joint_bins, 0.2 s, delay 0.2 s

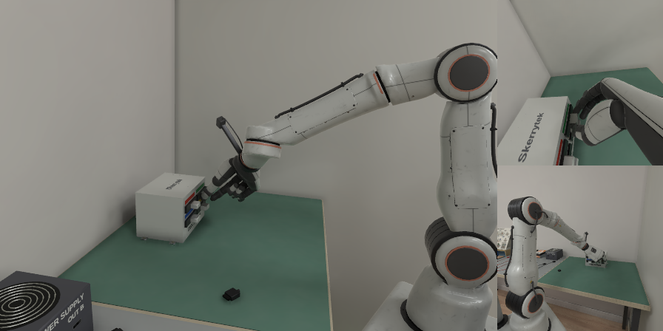R joints -21 4 117 -70 45 140, 678 118 894, 60 31 -74, 31 -94 -15, 22, tips 22 44 177, 34 89 178, 9 88 177, -14 59 84, -30 58 76. Torso joints 330. Base. Camera -5 792 1251, 61 -75 -27, -77 -64 6

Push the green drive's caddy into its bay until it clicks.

128 128 128 128 128 128 12 127 130 128 127 127 128 128 128 128 128 129 127 128 128 127 128 128 128 128
